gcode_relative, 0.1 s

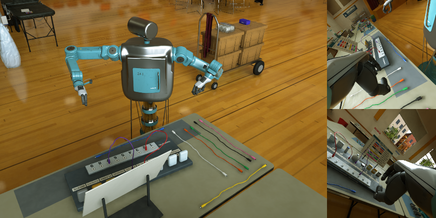R 471 -350 293, 34 16 -93, 84 39 38, 9, tips 17 30 107, 18 64 108, 6 43 74. L 275 366 301, -15 -10 -98, -69 73 3, 15, tips 17 -26 106, 17 -68 108, 6 -44 74. Base. Camera 1986 234 1244, -85 -5 -53, -6 100 0

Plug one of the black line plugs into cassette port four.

T1 G91 G1 X0.0 Y0.0 Z0.0 A0.0 B0.0 C0.0 S9.1
T2 G91 G1 X0.0 Y0.0 Z0.0 A0.0 B0.0 C0.0 S15.3
M100 (base) -2.0 7.4 -0.8
